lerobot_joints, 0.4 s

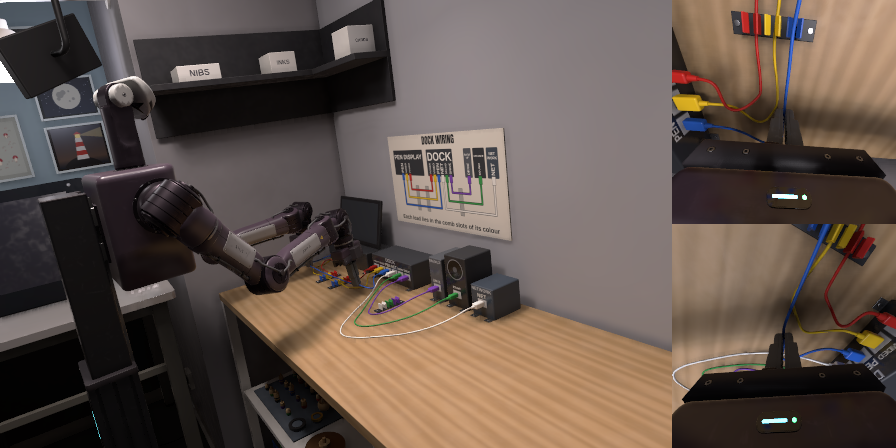R joints 38 -6 -24 64 2 -99 89, 620 -68 46, 9 -14 -99, 93 37 3, 3. L joints 41 4 -13 59 35 -100 58, 639 253 46, 2 9 -100, -100 9 -1, 3. Torso joints 787. Base. Camera -169 -1217 554, 53 82 -22, 81 -57 -15
{"right_j1.pos": 38.3, "right_j2.pos": -6.3, "right_j3.pos": -24.3, "right_j4.pos": 63.5, "right_j5.pos": 2.3, "right_j6.pos": -99.2, "right_j7.pos": 89.0, "right_grip.pos": 2, "left_j1.pos": 41.0, "left_j2.pos": 3.9, "left_j3.pos": -12.6, "left_j4.pos": 59.2, "left_j5.pos": 34.5, "left_j6.pos": -100.0, "left_j7.pos": 58.1, "left_grip.pos": 2, "t1.pos": 787.3, "forward.pos": 0.0, "left.pos": 0.0, "turn_left.pos": 0.0}

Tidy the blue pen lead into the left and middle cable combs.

{"right_j1.pos": 36.9, "right_j2.pos": -6.0, "right_j3.pos": -24.9, "right_j4.pos": 62.8, "right_j5.pos": 2.7, "right_j6.pos": -97.1, "right_j7.pos": 89.2, "right_grip.pos": 0, "left_j1.pos": 40.3, "left_j2.pos": 2.9, "left_j3.pos": -11.2, "left_j4.pos": 57.3, "left_j5.pos": 34.2, "left_j6.pos": -97.0, "left_j7.pos": 57.8, "left_grip.pos": 0, "t1.pos": 787.3, "forward.pos": 0.0, "left.pos": 0.0, "turn_left.pos": 0.0}
